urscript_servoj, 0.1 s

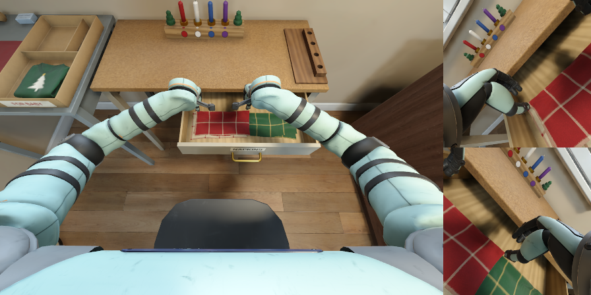R joints 52 34 -46 103 48 -96 87, 565 -98 755, 4 0 -100, 100 5 4, 28, tips 13 19 104, 18 59 105, 3 60 105. L joints 54 34 -49 100 48 -95 90, 566 93 742, 2 1 -100, -100 2 -2, 27, tips 13 -19 104, 18 -59 105, 3 -59 105. Torso joints 168. Base. Head 0 55. Camera 177 0 1256, 37 0 -93, 0 -100 0
servoj([0.9117, 0.6011, -0.7959, 1.7908, 0.8385, -1.6717, 1.5156]) # right
rq_move(167) # right
set_thumb([0.013, 0.019, 0.104]) # right
set_index([0.018, 0.059, 0.105]) # right
set_middle([0.003, 0.060, 0.105]) # right
servoj([0.9391, 0.5906, -0.8530, 1.7452, 0.8339, -1.6663, 1.5738]) # left
rq_move(170) # left
set_thumb([0.013, -0.019, 0.104]) # left
set_index([0.018, -0.059, 0.105]) # left
set_middle([0.003, -0.059, 0.105]) # left
set_torso([0.168])
set_base([0.000, 0.000, 0.0000])
set_head([0.0015, 0.9606])

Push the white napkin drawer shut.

servoj([0.8716, 0.6336, -0.7905, 1.9603, 0.8286, -1.7899, 1.6171]) # right
rq_move(166) # right
set_middle([0.003, 0.059, 0.105]) # right
servoj([0.9388, 0.6080, -0.8263, 1.8262, 0.8696, -1.7492, 1.6119]) # left
rq_move(169) # left
set_index([0.018, -0.059, 0.104]) # left
set_middle([0.003, -0.058, 0.105]) # left
set_base([0.000, 0.000, -0.0001])
